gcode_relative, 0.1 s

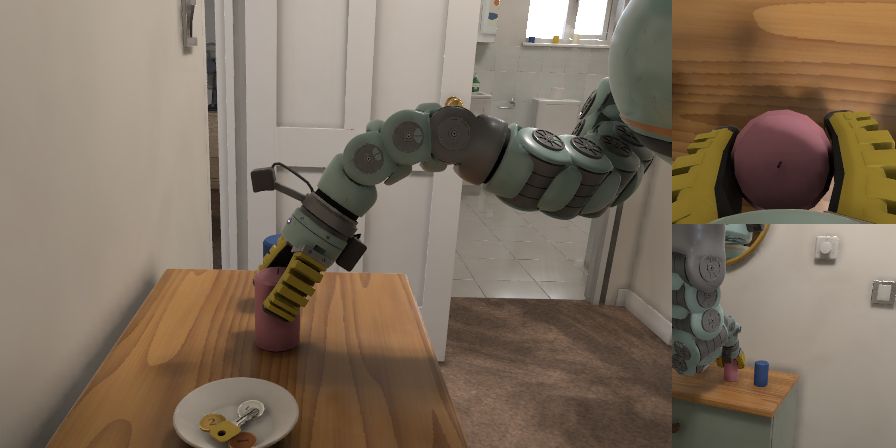R 116 471 62, -15 55 -82, 97 25 -1, 50. Camera -491 423 340, 95 -3 -30, -2 -100 3

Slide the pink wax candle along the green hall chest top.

G91 G1 X0.0 Y0.0 Z0.0 A0.0 B0.0 C0.0 S61.7
